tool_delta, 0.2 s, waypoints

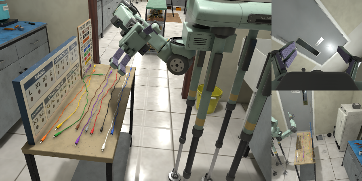R 9 170 497, 4 -6 -100, 67 -74 7, 120. Base. Camera 1410, 2 49 87, 100 -4 0

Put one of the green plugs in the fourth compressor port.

R492490503502491513500 B500500500
